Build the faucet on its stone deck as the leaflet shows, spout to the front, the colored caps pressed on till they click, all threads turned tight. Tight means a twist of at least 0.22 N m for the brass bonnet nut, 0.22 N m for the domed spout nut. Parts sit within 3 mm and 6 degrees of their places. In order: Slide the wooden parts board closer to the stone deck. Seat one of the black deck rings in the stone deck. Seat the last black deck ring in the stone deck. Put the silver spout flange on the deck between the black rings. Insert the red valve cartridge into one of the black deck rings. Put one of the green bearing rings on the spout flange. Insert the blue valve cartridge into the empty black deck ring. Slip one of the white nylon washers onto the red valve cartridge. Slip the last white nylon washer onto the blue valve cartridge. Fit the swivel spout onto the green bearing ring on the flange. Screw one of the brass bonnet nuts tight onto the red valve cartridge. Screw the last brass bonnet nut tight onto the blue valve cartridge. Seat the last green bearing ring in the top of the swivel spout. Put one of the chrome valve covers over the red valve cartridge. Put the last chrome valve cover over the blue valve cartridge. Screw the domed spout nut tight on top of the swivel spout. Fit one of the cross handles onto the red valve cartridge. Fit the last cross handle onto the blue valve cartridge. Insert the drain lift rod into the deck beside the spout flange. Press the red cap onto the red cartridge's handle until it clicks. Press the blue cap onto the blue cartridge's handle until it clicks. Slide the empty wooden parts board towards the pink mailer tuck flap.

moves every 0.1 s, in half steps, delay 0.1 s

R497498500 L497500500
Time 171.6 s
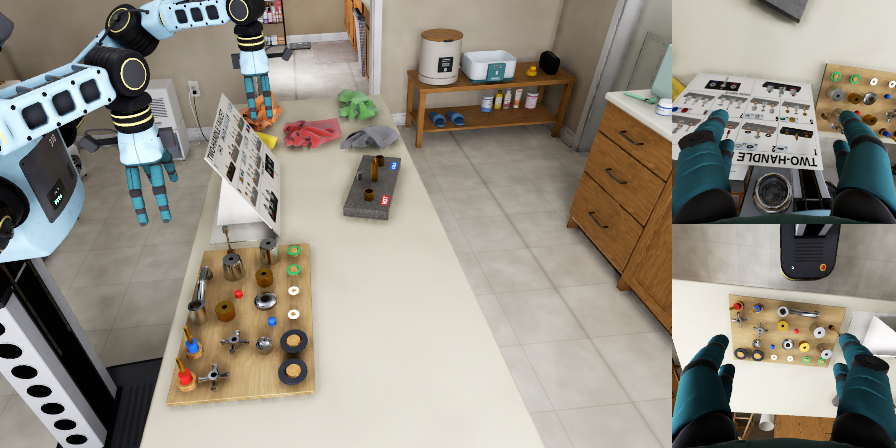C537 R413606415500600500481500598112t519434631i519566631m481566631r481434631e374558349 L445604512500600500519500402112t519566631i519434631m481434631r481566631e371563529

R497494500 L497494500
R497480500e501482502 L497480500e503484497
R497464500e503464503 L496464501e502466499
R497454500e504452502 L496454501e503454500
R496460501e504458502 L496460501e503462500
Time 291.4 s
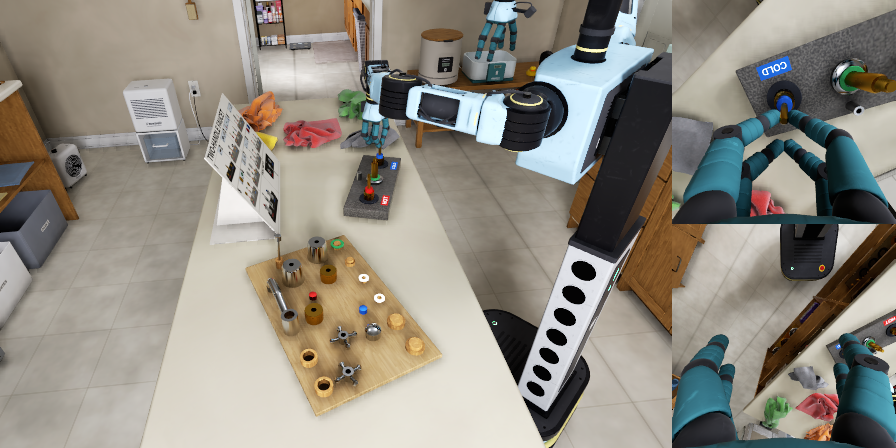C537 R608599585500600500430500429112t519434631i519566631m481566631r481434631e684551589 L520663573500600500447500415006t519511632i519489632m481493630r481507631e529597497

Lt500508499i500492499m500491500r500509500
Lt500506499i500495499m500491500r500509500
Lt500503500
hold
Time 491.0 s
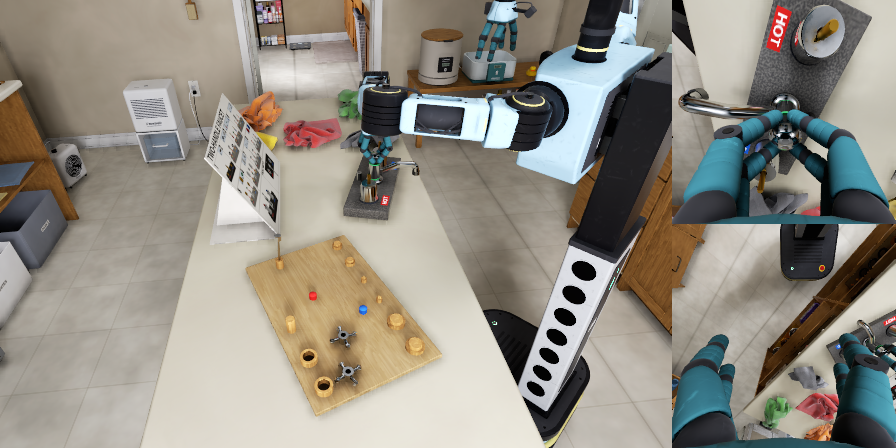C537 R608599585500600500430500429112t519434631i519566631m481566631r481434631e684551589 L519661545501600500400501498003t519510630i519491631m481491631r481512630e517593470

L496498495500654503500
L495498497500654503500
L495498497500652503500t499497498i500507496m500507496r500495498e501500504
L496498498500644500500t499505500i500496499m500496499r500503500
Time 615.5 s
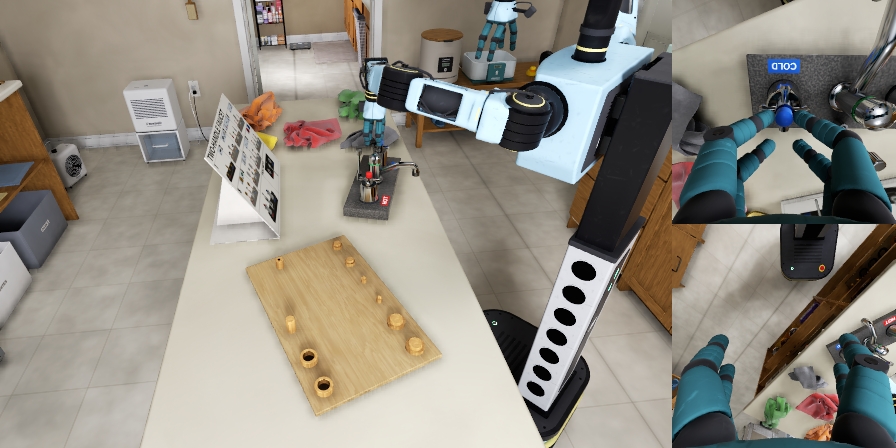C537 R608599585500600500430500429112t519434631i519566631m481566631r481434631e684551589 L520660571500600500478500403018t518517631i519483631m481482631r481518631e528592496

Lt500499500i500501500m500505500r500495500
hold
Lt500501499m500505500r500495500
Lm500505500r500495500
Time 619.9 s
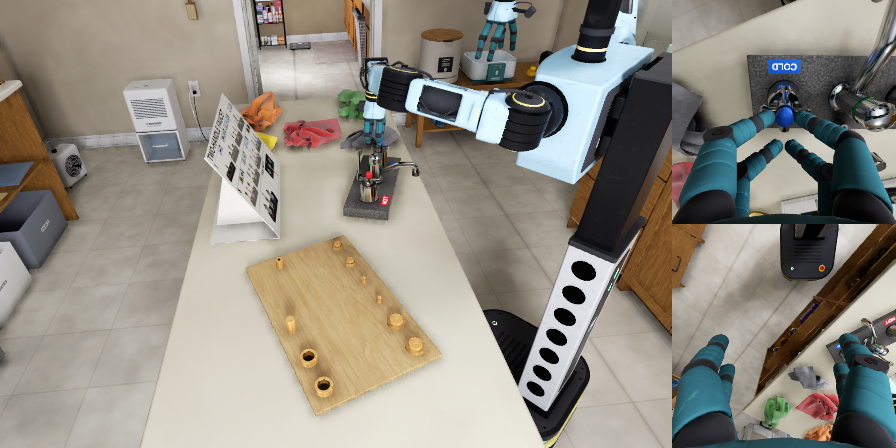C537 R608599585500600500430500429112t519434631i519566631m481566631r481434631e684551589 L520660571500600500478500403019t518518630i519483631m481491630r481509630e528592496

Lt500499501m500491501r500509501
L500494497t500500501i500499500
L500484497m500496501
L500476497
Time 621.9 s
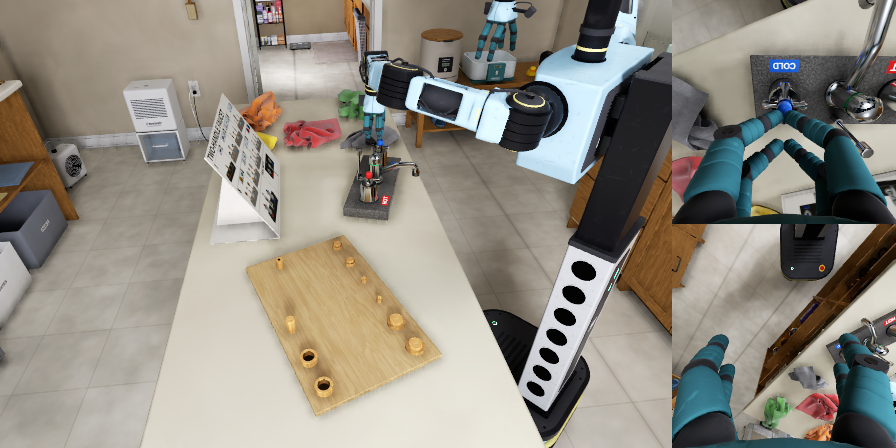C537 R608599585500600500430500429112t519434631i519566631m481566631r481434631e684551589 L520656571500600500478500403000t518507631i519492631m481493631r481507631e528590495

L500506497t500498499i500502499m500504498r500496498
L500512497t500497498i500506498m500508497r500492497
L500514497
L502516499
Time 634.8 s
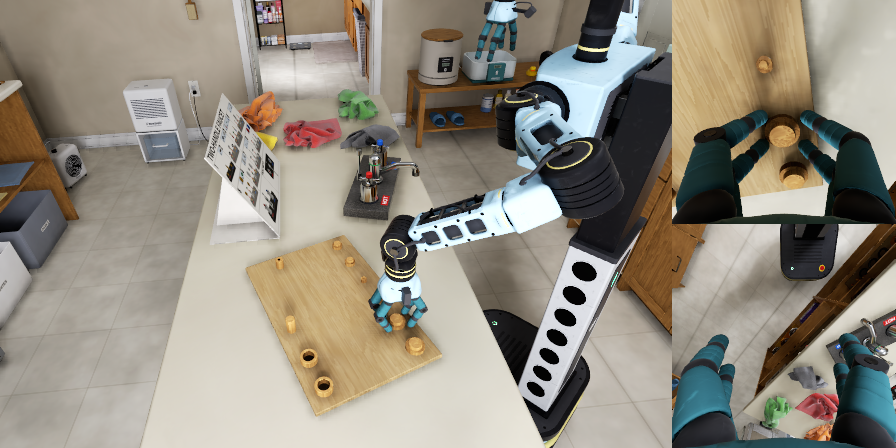C537 R608599584500600500430500429112t519434631i519566631m481566631r481434631e684551590 L522684409500600500597500524031t518524631i519476631m481477631r481523631e581587389

Lt500494500i500504500m500499500r500495500
Lt500494500i500504500m500499500r500495500
Lt500494500i500504500m500499500r500498500
Lt500494500i500499500r500501500
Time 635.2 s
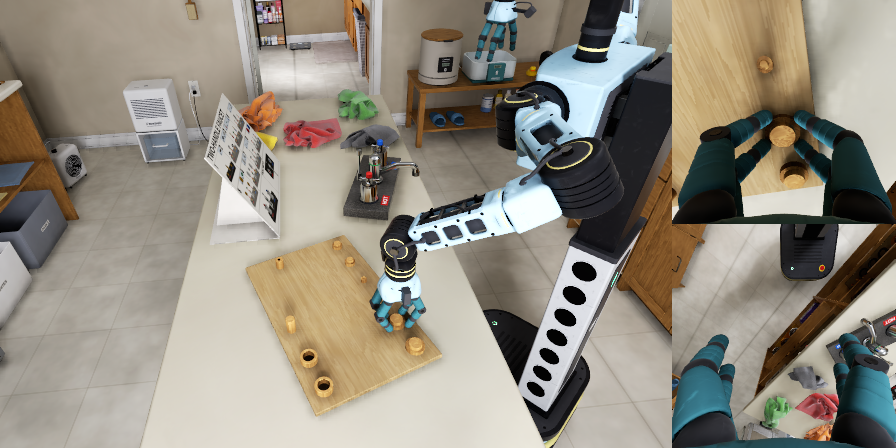C537 R608599584500600500430500429112t519434631i519566631m481566631r481434631e684551590 L522684409500600500597500524021t518517631i519480631m481477631r481519631e582587389

Lt500497499i500504499m500505499r500495499
Lt500492496i500514495m500515496r500485495
Lt500487493i500523490m500523491r500478490
Lt500491495i500517493m500518493r500483493
Lt500492497i500515494m500518493r500481492
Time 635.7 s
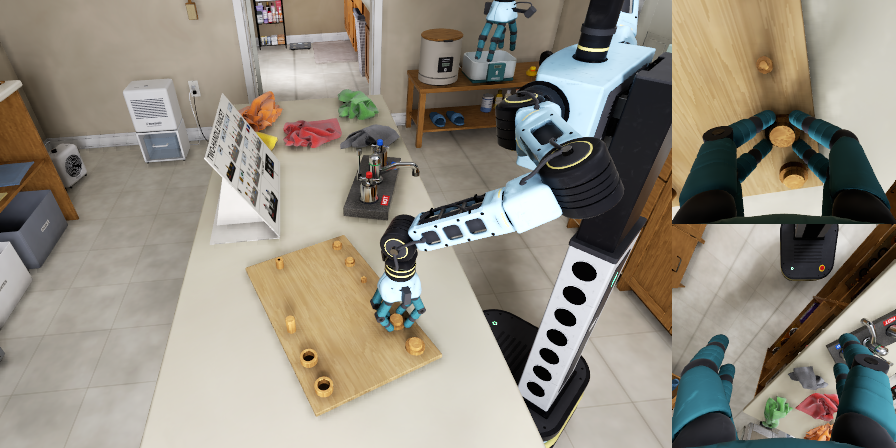C537 R608599584500600500430500429112t519434631i519566631m481566631r481434631e684551590 L521684409500600500597500524010t519511629i519485630m481480631r481517631e582587389

L495504497t499492497i500515493m500516493r500482492
L488504495t499491496i500517492m500519492r500480491
L477504491500502500500
L465506490501504502500
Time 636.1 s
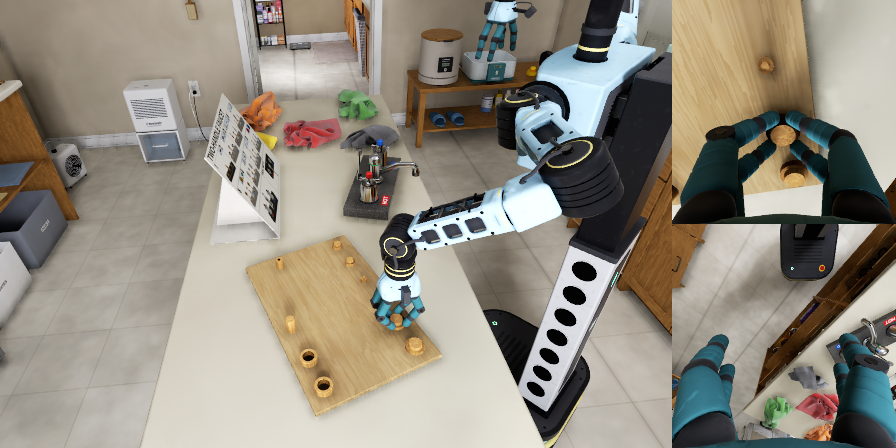C537 R608599584500600500430500429112t519434631i519566631m481566631r481434631e684551590 L521684409500600500597500523005t519509628i519488629m481484629r481514630e581587389

L456506488501506502500
L450506487501508502500
L449506486501508502500
L449506486501508502500
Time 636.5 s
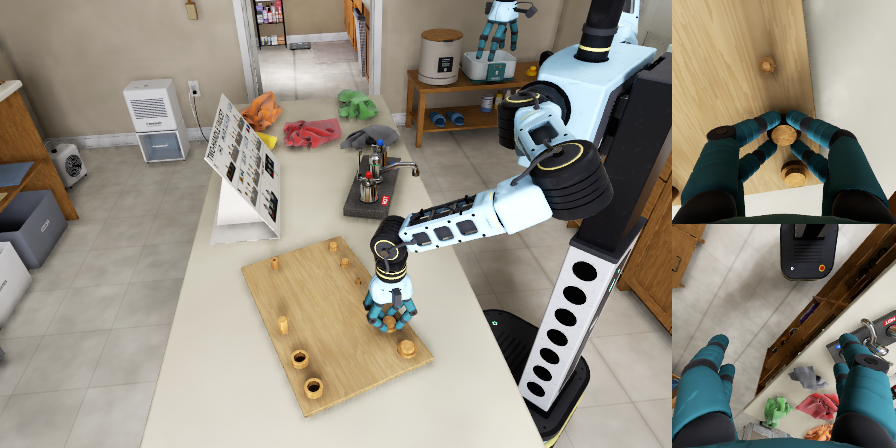C537 R609599584500600500430500429112t519434631i519566631m481566631r481434631e684551590 L516684407501600500598499521005t519510629i519489629m481485629r481515630e577588389

L449506486500508503500
L448506488500510503500
L447506487500510503500
L447506487501510502500
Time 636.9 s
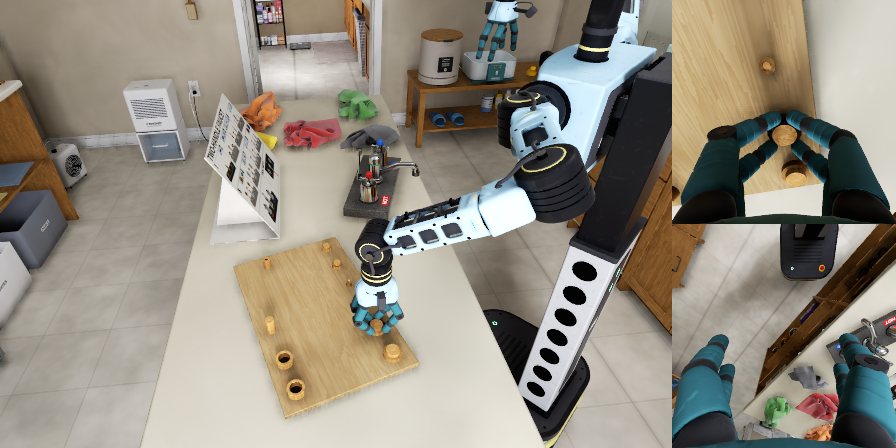C537 R609599584500600500430500429112t519434631i519566631m481566631r481434631e684551590 L509684405501600500599499517004t520510629i519489629m481485629r481516630e572590389

L447506487501508502500e471520506
L450506487501508502500
L448506488503508503500
L448506488503510503500
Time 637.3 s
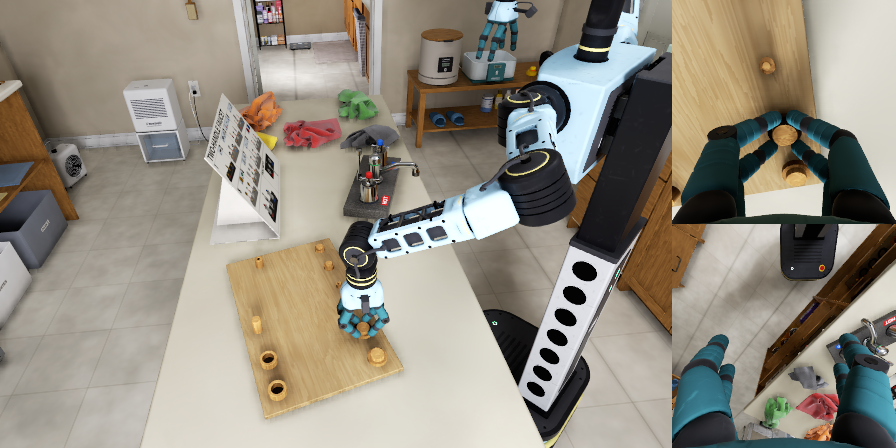C537 R609599584500600500430500429112t519434631i519566631m481566631r481434631e684551590 L502684403501600500599499512004t520510629i519490628m481485629r481516630e566592390

L447506487500510503500
L449506486500510503500
L450506487500508503500
L454506489501508502500
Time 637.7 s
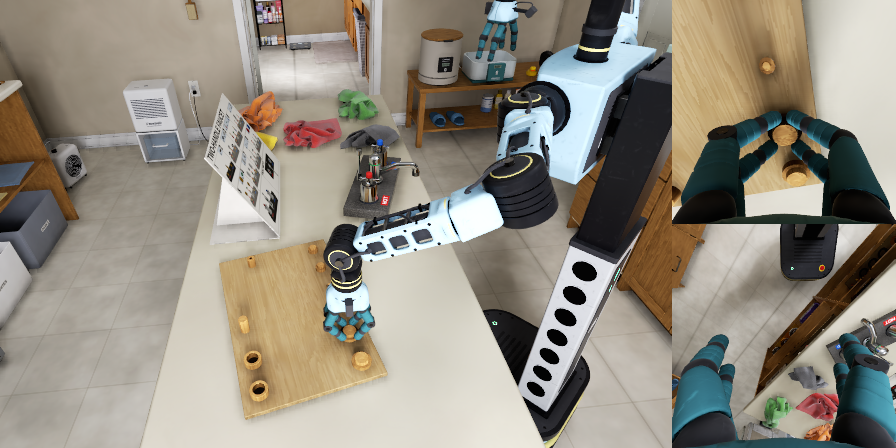C537 R608599584500600500430500429112t519434631i519566631m481566631r481434631e684551590 L495684402501600499600499508004t520510629i519490628m481486629r481516630e561594392

L464506491
hold
hold
L496506498
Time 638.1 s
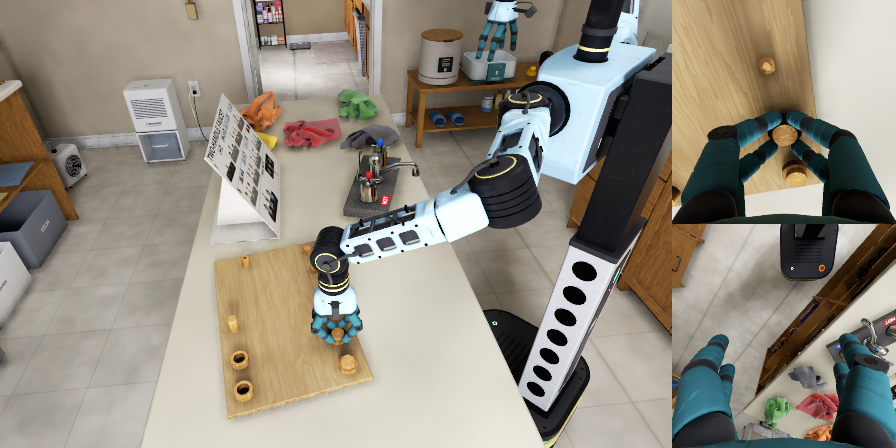C537 R608599584500600500430500429112t519434631i519566631m481566631r481434631e684551590 L489684400501600500600499505004t520510629i519490628m481486629r481516630e557595394

hold
hold
L486506496501504502500
L472508492501508502500
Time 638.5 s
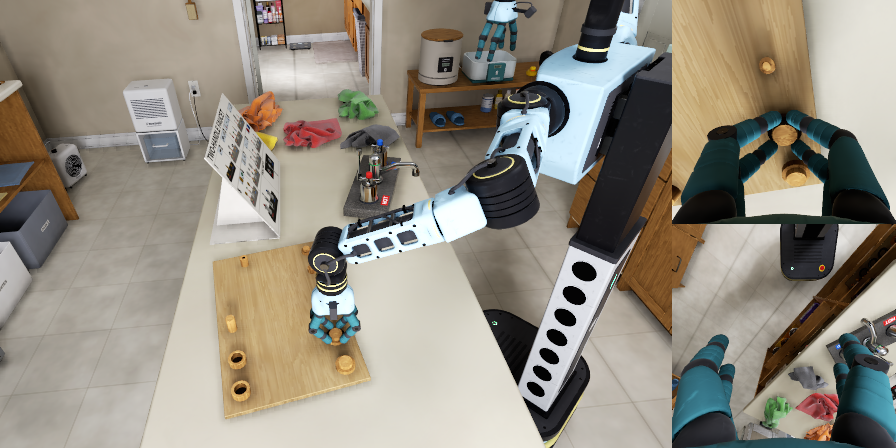C537 R608599584500600500430500429112t519434631i519566631m481566631r481434631e684551590 L488684400501600499600499504004t520510629i519490628m481485629r481516630e556595394

L461508488501510502500
L453508487501512502500
L449510486501512502500
L446510485501512502500
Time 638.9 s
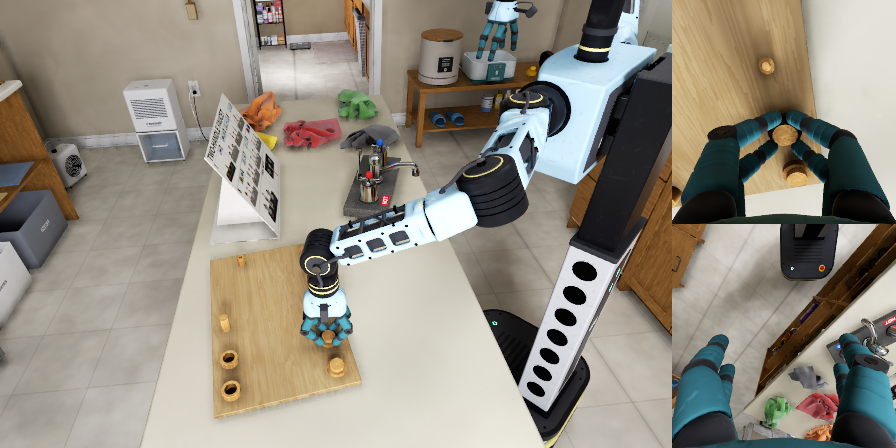C537 R609599585500600500430500429112t519434631i519566631m481566631r481434631e684551590 L485684399501600500600499500004t520510629i519490628m481486629r481516630e552596396

L446510485501512502500
L447512487500512503500
L447512487500512503500
L450512487500512503500
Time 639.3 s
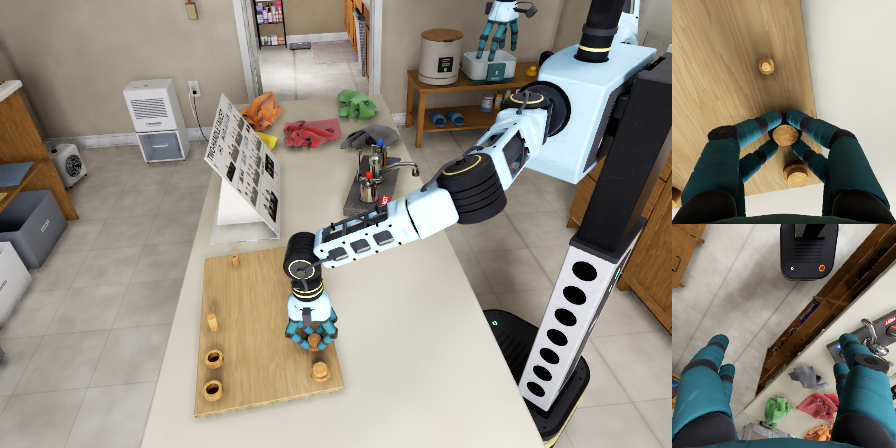C537 R609599585500600500430500429112t519434631i519566631m481566631r481434631e684551590 L477684397501600500600499494004t520510629i519490628m481486629r481517630e546598400

L456512488503510503500
L463512490503510503500
L472512492
Li500514493m500515493
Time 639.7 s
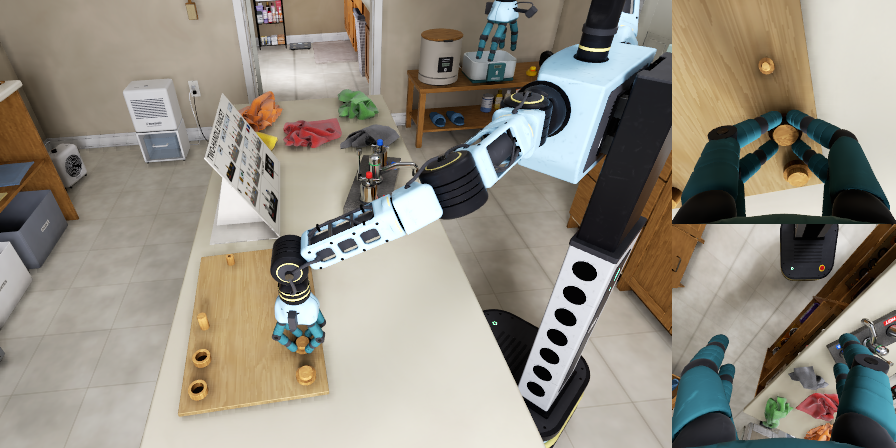C537 R609599585500600500430500429112t519434631i519566631m481566631r481434631e684551590 L471684395501600500599499489004t520510629i519490628m481486629r481517630e540599405

Lt499497498i500507496m500509496r500485494
Lt499509501i500492501m500496500r500500499
Lt499518502i500482503m500486502r500511501
Lt499520503i500479504m500483503r500513502
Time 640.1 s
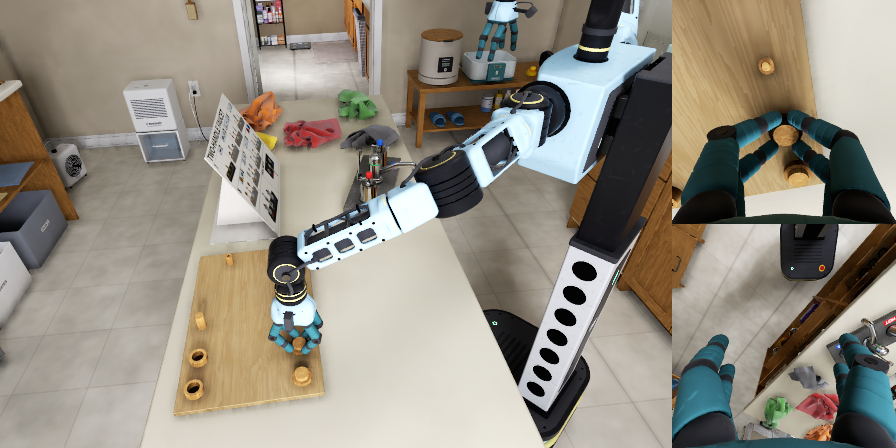C537 R609599585500600500430500429112t519434631i519566631m481566631r481434631e684551590 L470684395500600500599500488009t519513629i519488628m481486628r481517629e538599406

Lt499517502i500485502m500485503r500514502
Lt499509501m500493501r500510501
L504506502500500500500i500494501m500495501r500509501
L503506500t500503500
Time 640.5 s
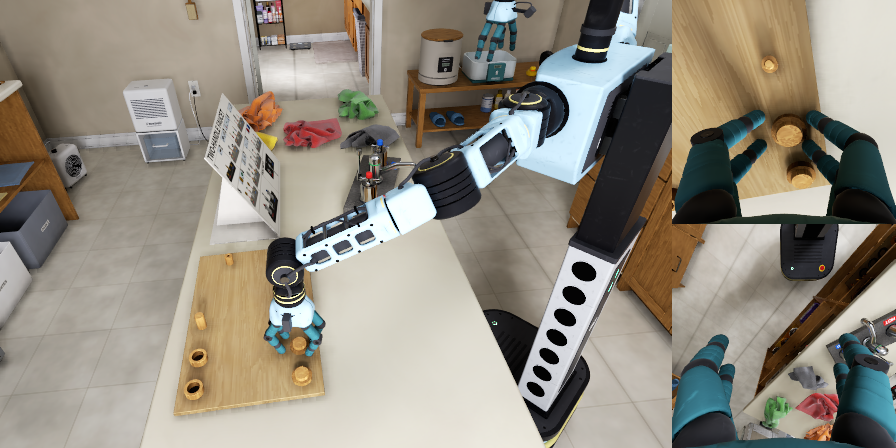C537 R608599584500600500430500429112t519434631i519566631m481566631r481434631e684551590 L469685395500600500599500488043t518531631i519472631m481472631r481530631e538599406

Lt500501500i500501500m500500501r500501500
Lt500492499i500511498m500510498r500488498
Lt500485497i500520495m500519495r500478495
Lt500482496i500524492m500525492r500473492
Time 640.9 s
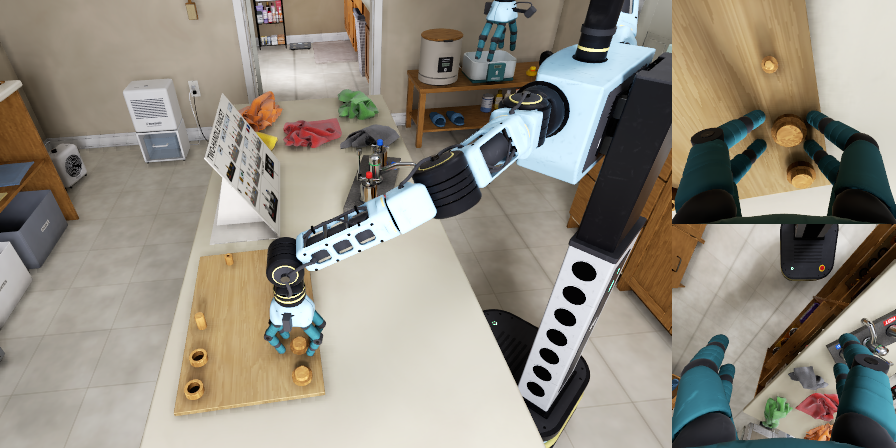C537 R608599584500600500430500429112t519434631i519566631m481566631r481434631e684551590 L469685395500600500599500488042t518531631i519473631m481472631r481531631e538599406

Lt500489497i500514495m500516495r500484495
Lt500495500i500506499m500506499r500490498
L501488502t500498500i500503500m500503500r500496500
L501462502t500501500i500500501m500500499r500501500
